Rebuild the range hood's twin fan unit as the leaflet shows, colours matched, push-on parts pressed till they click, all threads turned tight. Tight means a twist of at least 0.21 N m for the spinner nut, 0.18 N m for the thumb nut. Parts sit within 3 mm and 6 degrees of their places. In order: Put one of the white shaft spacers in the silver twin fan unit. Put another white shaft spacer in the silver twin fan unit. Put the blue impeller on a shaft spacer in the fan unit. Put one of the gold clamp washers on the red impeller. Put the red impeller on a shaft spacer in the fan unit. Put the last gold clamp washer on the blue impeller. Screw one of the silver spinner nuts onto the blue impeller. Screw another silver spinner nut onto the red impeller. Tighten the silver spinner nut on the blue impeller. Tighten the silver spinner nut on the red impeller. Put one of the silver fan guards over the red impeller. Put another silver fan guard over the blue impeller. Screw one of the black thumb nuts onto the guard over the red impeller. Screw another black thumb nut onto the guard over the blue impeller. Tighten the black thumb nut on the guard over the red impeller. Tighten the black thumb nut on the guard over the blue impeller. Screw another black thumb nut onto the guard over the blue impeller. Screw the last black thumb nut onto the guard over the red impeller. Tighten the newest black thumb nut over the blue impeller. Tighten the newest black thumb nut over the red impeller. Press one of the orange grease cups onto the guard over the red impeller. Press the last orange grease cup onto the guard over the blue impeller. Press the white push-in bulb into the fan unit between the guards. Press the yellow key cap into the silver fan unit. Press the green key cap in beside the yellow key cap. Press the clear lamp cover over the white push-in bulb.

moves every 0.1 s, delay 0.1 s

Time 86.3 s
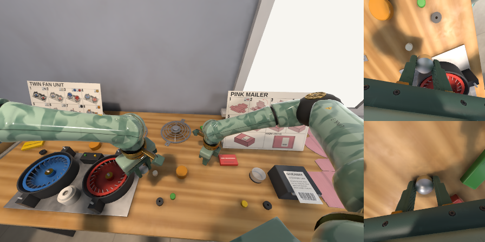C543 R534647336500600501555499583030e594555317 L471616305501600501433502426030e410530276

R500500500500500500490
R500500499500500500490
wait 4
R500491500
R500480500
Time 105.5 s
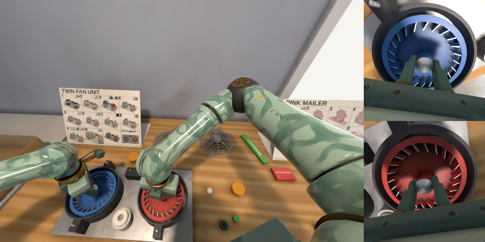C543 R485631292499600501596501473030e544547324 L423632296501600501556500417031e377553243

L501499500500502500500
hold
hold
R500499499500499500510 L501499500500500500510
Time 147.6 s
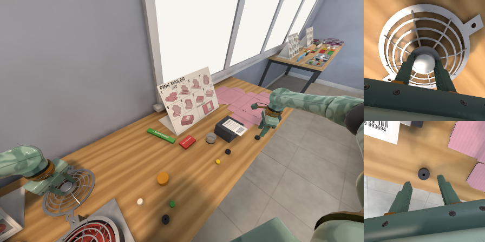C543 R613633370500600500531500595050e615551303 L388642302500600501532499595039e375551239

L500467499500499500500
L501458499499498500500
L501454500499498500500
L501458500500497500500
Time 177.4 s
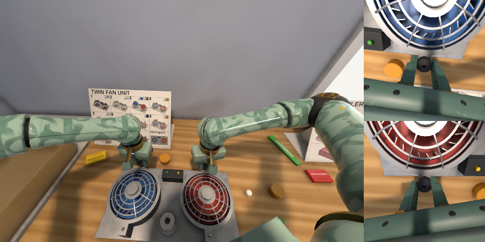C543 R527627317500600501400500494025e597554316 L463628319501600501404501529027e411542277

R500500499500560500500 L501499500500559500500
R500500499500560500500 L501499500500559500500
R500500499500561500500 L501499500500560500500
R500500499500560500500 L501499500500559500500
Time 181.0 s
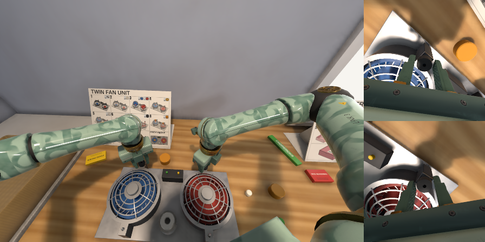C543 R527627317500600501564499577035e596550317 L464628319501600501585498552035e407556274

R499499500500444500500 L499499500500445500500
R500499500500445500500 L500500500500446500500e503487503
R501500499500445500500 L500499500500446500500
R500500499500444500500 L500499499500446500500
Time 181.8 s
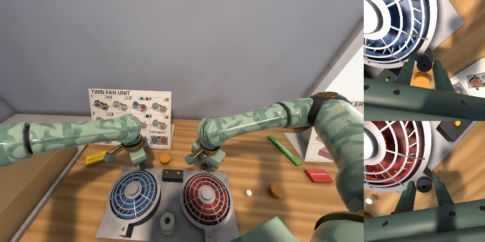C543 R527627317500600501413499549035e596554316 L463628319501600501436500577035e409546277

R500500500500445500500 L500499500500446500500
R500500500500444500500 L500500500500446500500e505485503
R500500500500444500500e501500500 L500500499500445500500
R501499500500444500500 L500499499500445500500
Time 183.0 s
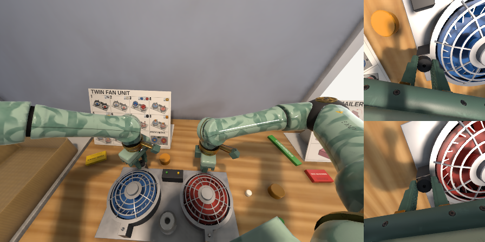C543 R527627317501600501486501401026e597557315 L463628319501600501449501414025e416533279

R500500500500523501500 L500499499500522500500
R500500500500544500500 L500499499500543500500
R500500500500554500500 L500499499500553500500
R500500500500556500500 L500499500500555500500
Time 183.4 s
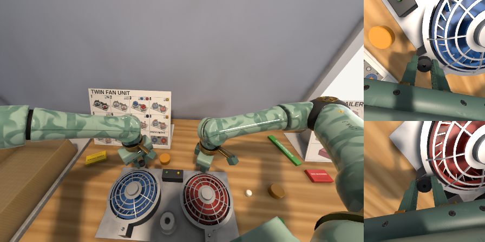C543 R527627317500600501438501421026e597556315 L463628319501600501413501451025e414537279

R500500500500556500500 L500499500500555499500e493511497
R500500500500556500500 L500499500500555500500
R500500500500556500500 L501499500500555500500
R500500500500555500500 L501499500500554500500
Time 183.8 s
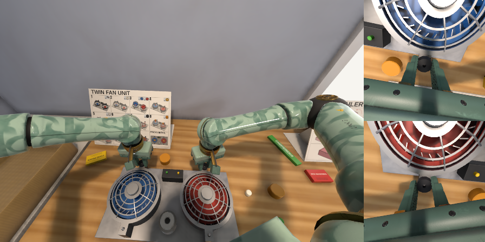C543 R527627317500600501402500482026e597556316 L463628319501600501402501520025e412541278

R500500500500556500500 L501499500500554500500
R500500500500556500500 L501499500500555500500
R500500500500556500500e498495502 L501499499500555500500
R500500500500556500500 L501499499500555500500
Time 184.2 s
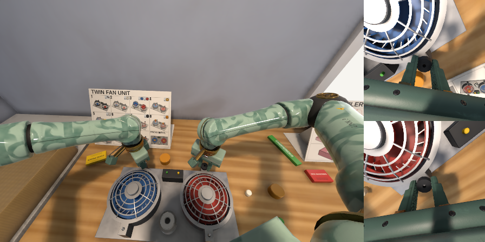C543 R527627317500600501420499560026e597555316 L463628320501600501447500585025e409547277

R500500500500556500500 L501499499500555500500
R500500500500556500500 L501499499500555500500e498508498
R500500500500555500500 L501499499500554500500
R500500500500555500500 L501499499500555500500
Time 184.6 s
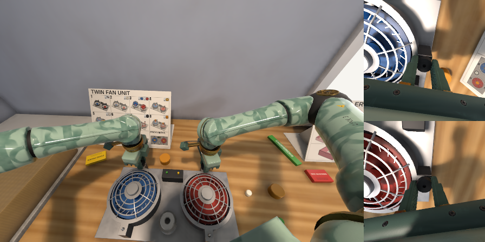C543 R527627317500600501500499600026e596552317 L463628320501600501534499594025e408552275

R500500500500556500500 L501499499500555500500
R500500500500556500500 L501499499500555500500
R500500500500556500500 L501499499500554500500
R500500499500556500500 L501499499500555500500
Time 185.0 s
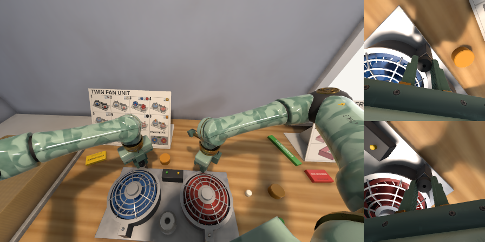C543 R527627317500600501566499575026e596551317 L463628320501600501587499549025e408556274

R500500500500556500500 L501499498500555500500e499506498
R500500500500556500500 L501499498500555500500
R500500500501555500500 L500499498500554500500
R500500500501555500500 L500499498500555500500
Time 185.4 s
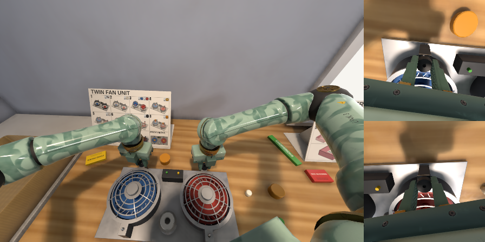C543 R527627317500600501600500502026e595550317 L463628320501600501596499471025e407559273

R500500499500556500500 L500499499500555500500
R500500499500553500500e498493502 L500499499500551500500
R500500499500533500500 L500499499500532500500
R500500499500512500500 L500499499500512500500
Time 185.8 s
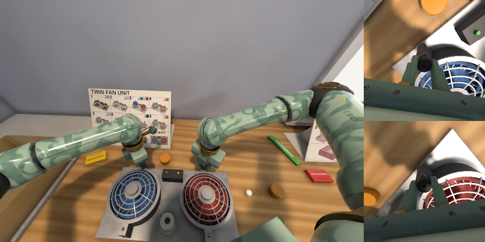C543 R527627317500600501572501431026e594547318 L464628320501600501548500413025e407564272

hold
hold
R500500499500500500510 L500499499500500500510
R500500499500500500509
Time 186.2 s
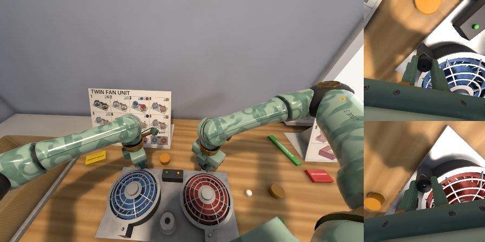C543 R527627317500600501571501429031e594547318 L464628320501600501547500412025e407564272

hold
R500499500
R500499500500496500500 L500499499500496500500
R500499500500477500500 L500499499500477500500
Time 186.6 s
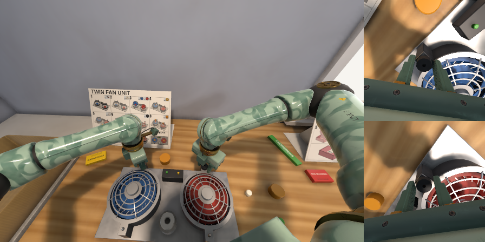C543 R527627317500600501572501431035e594548318 L464628319501600501549500413035e407564272

R500500500500456500500 L500500500500457500500
R500500500500445500500 L500500500500447500500
R500500499500444500500 L500500499500445500500
R500499499500444500500 L500499499500445500500
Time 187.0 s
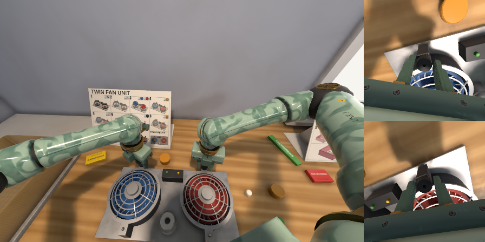C543 R526627317500600501599500486035e595549318 L463628319501600501590499456035e407561273

R500499499500443500500 L500499499500445500500
R500500500500444500500 L500499500500445500500
R500500500500444500500 L501500500500445500500e501487503
R501499500501444500500 L500500500500445500500
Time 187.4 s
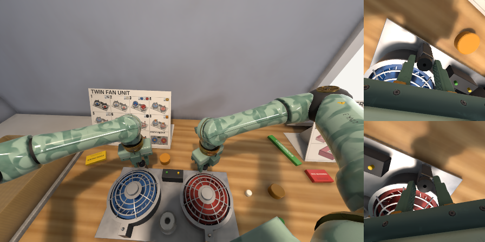C543 R526627317500600501570499571035e595551317 L464628319501600501590498544035e407556274

R501499499500444500500 L500499499500445500500
R500500499500444500500 L500499499500445500500
R500500500500443500500 L500499500500445500500
R500500500500443500500 L500499500500445500500
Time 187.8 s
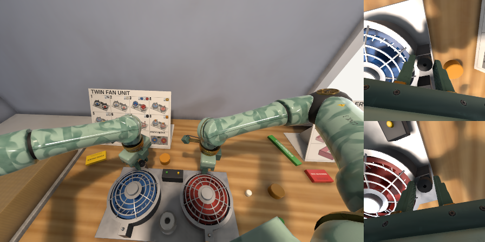C543 R527627317500600501506499600035e596552317 L463628319501600501539499592035e408553275

R500499500501444500500 L500500499500445500500
R500499499501444500500 L500499499500444500500
R500500499500444500500 L500499499500445500500
R500500500500444500500 L501499500500445500500
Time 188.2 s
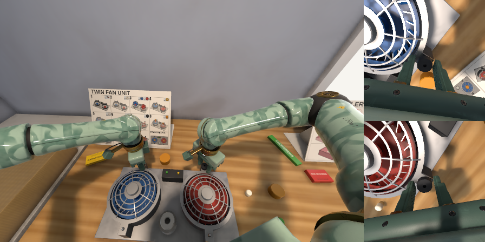C543 R527627317500600501423499564035e596554316 L463628319501600501451499587035e409548276

R500500500500444500500 L501500500500445499500
R500499500500444500500e500500500 L500499500500445499500e504486503
R500499499500443500500 L499499499500445500500
R500499499501444500500 L500499499500445500500
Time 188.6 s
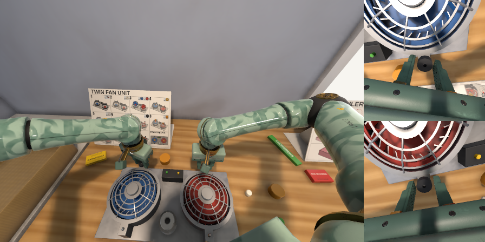C543 R527627317500600501400500496035e597555316 L463628319501600501406501533035e410544277

R500500500501444500500 L500500499500445500500
R500500500500444500500 L500500500500445500500
R500499500500444500500 L500499500500445499500
R500500499500444500500 L500499500500445499500
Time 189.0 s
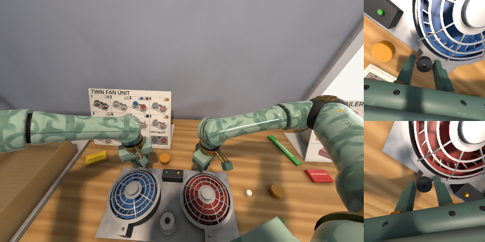C543 R527627317500600501444501417035e597556315 L463628319501600501416501446035e414537278

R500500499500447500465 L500499499500449500465
R500499500500467500500 L500499499500468500500e507490502
R501499500500488500500 L500499499500488500500
hold
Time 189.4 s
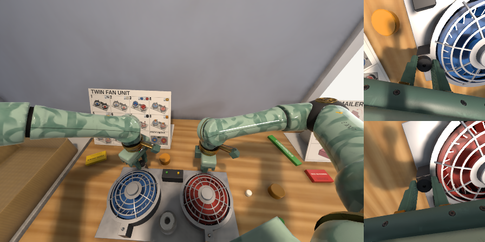C543 R527627317500600501491501400027e597558315 L463628319501600501452501412027e416533279

R500499499500504500500 L500499499500504500500
R500499499500523500500 L500499499500523500500
R500499499500544500500 L500499499500543500500
R500500499500554500500 L500499499500553500500
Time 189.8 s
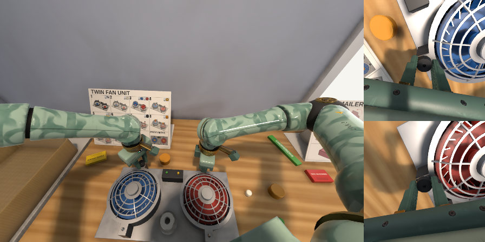C543 R527627317500600501469501405027e597557315 L463628319501600501434501425027e415534279

R500500499500555500500 L500499499500555500500
R500500499500555500500 L500499500500554500500
R500500499500556500500e499494502 L500499500500554500500e496511498
R500500499500556500500 L501499500500554500500
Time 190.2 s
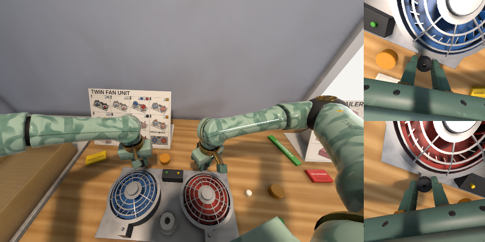C543 R527627317500600501409501458027e597556315 L463628319501600501400501496027e412541278

R500500499500555500500 L501499500500554500500
R500500499500555500500 L501499499500554500500
R500500499500556500500 L501499499500555500500
R500500499500556500500 L501499499500555500500
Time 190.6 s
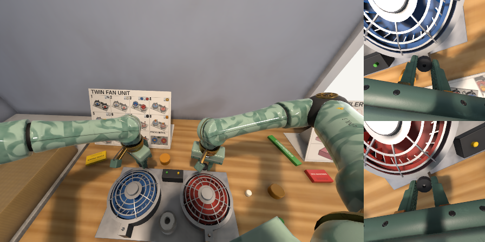C543 R527627317500600501412500547027e596554316 L463628319501600501435500576027e409547276

R500500499500555500500 L501499499500554500500
R499500499500556500500 L501499499500554500500e499508499
R499500499500555500500 L501499499500553500500
R499500499500550500500 L501499499500549500500
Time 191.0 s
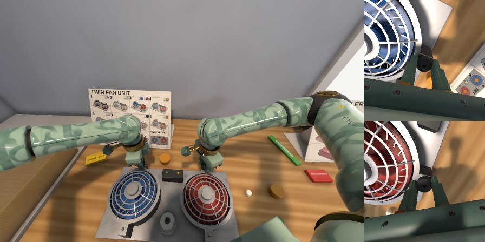C543 R527627317500600501474499597027e596553316 L463628319501600501509499600027e408551275

R499500499500544500500 L501499499500543500500
R499500499501540500500 L501499499500537500500
R499499499501537500500 L501499499500535500500
R499499500500535501500 L501499499500534500500
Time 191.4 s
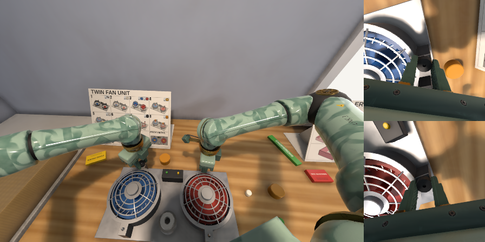C543 R527627317501600501534499594027e596552317 L463628320501600501562499579027e408555274

R499499500500534501500 L501499499500534500500
R499499500500535500500 L501499499500534500500
R499499500500535500500 L501499499500535500500
R499499500501535501500 L501499499500535500500
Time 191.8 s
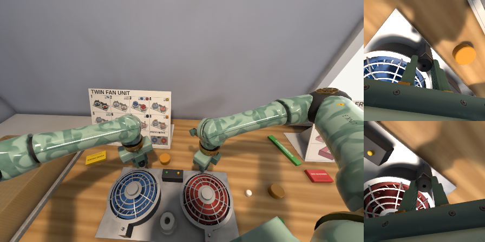C543 R527627317500600501575499566027e595551317 L463628320501600501592499540027e407557274

R500499499501535501500 L500499499500535500500e500503499
R500499499500535500500 L500499499500535500500
R500499499499533500500 L500500499500533500500
R500499499500522500500 L500500499500520500500
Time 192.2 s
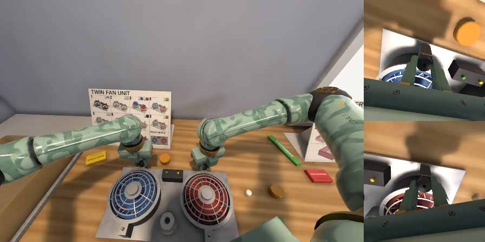C543 R527627317500600501597500522025e595551317 L463628320501600501600499491026e407559273

L500500499500508500500
hold
hold
R500499500500509500500 L500500499500510500500
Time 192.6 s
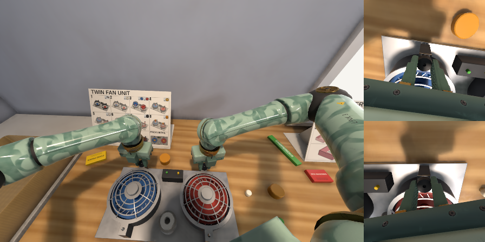C543 R527627317500600502599500515025e595551317 L463628319501600501599499486025e407560273

R500499500500518500500 L500500499500518500500
R500499500500522500500e500496501 L500500500500521500500
R500499499500520500500 L500500500500521500500
R500499500500513500500 L500500499500514500500
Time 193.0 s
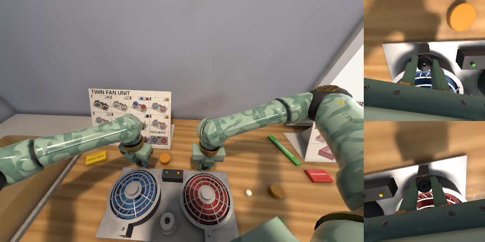C543 R527627317500600501600500493025e595550317 L463628320501600501593499464025e407561273

R500499500500507500500
L500500499500503500500
hold
hold
R500499500500502500510 L501500499500502500510
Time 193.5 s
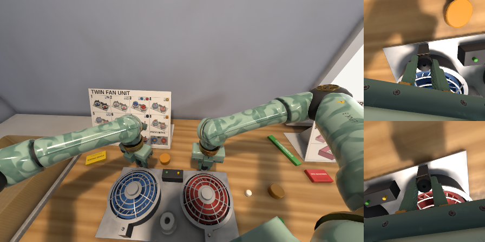C543 R527627317500600501599500486025e595550317 L463628320501600501591499457025e407561273

hold
hold
R500500499
hold
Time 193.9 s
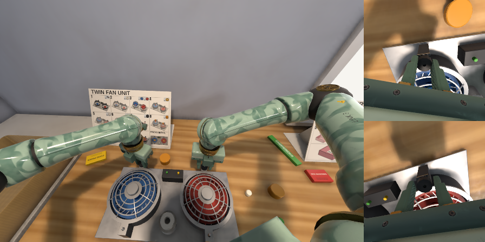C543 R527627317500600501599500485035e595550317 L463628320501600501590499457025e407561273

hold
L500499500
hold
hold
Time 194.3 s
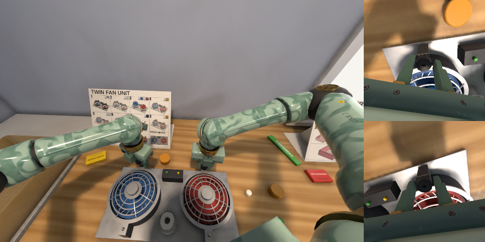C543 R526627317500600501599500484035e595550317 L464628319501600501590499456035e407561273

hold
R501493499 L500491500
R501484500 L500483500500499500500
R504473503500502500500 L500477499500495500500
R508466508500506500500 L500477499500490500500
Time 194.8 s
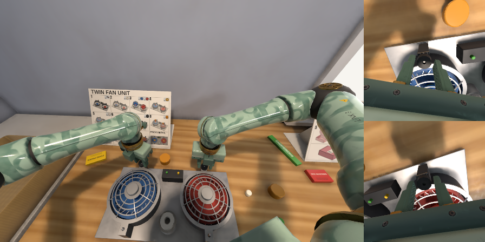C543 R527623317500600501599500484035e597546317 L464624320501600501590499457035e407557273

R516469520500513500500 L500480499500488500500
R525477530500519500500 L500485499500490500500
R529484534500522500500 L500491500500494500500
R527489533500521500500
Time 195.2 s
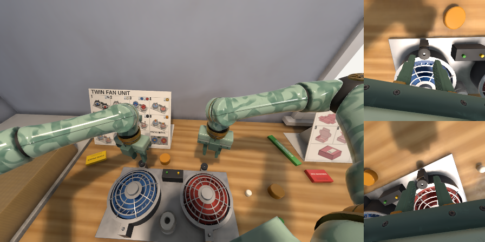C543 R535611326500600501593501464035e606540311 L463616319501600501596499471035e406552274

R521500526500517500500
R515510518500512500500
R509514510500507499500
R503512503
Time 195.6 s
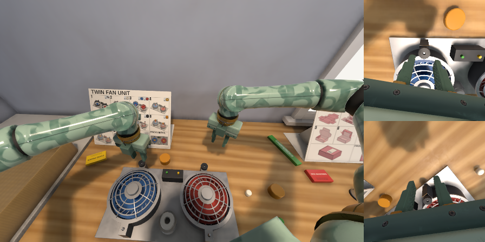C543 R544612336500600501583501443035e609541309 L463616319501600501596499472035e406552274

R500507500501500500500
hold
hold
hold
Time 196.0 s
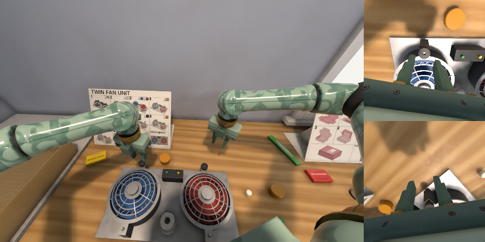C543 R544615337500600501582501443035e608542309 L463616319501600501596499472035e406552274

B499498495
B498494484
B497490473
B495487462
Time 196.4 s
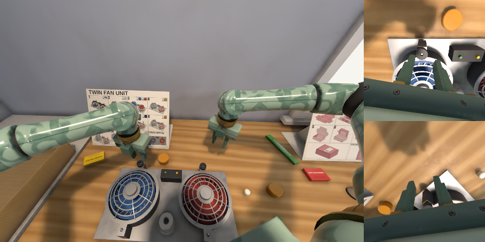C542 R544615337500600501582501443035e611542308 L464616320502600501596499472035e408552275

B493483451
B491480443
B490477435
B490474429
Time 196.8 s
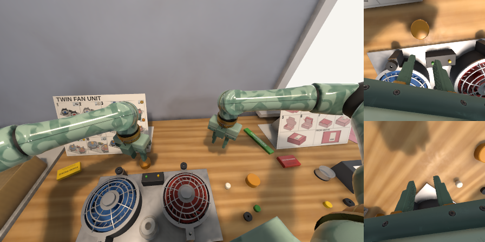C543 R544615337500600501582501443035e609542309 L464616319501600501596499472035e406552274

B489473424
B488472421
B488472421
B488472421
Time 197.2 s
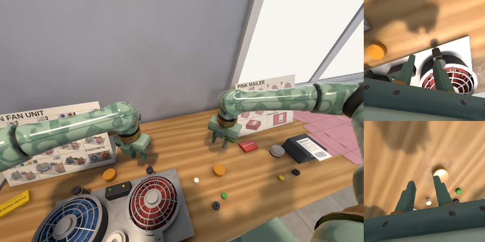C543 R544615337500600501582501443035e613542306 L463616319501600501596499472035e409552277

B488473423
B489474428
B490476434
B492479441
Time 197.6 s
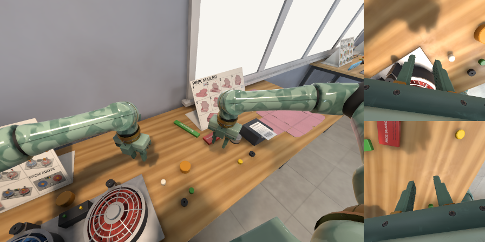C543 R544615337500600501582501443035e612542307 L463616319501600501596499472035e408552276

B493483451
B494486461
B496489471
B498494482
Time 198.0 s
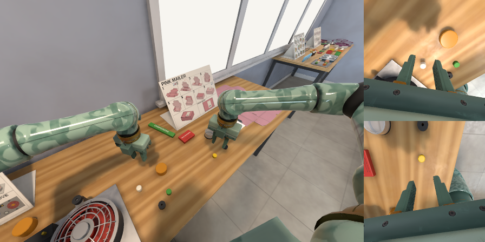C543 R544615337500600501582501443035e608542309 L463616319501600501596499472035e406552274

hold
hold
hold
hold
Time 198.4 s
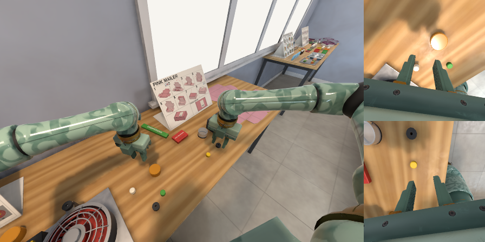C543 R544615337500600501582501443035e609542309 L463616319501600501596499472035e406552274

hold
hold
hold
R503505506500500500515 L503503493500499500515
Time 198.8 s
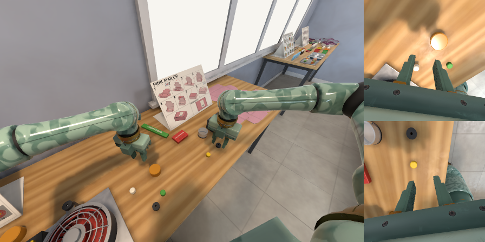C543 R544615337500600501582501443035e608542309 L463616319501600501596499472035e406552274

R507512514 L508508484500497500500
R513522525500499500500 L515515471500494500500
R517530533500498500500 L520521460500492500500
R518532535 L524526452500491500500
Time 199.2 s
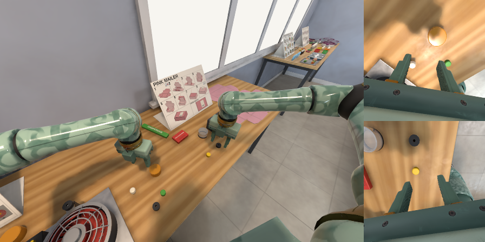C543 R547620343500600501582501443050e608544310 L467619313501600501597499476050e405554273

R515527532501499500500 L525526452500491500500
R511519523501499500500 L522523456499492500500
R507511514 L518519463499494500500
R503505506 L513513473500496500500
